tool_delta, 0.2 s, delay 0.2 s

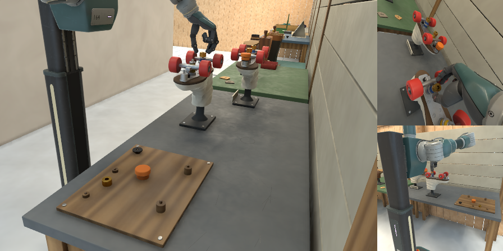R 59 156 1079, 0 100 0, 95 0 30, 32, tips 15 23 124, 24 70 126, 7 70 125, -10 40 66, -22 39 59. Base. Camera 1199, 2 40 92, 100 -5 0

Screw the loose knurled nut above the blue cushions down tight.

R498502499499500428501t500500500i500500500m500501500r500500500l501500500 B500500500
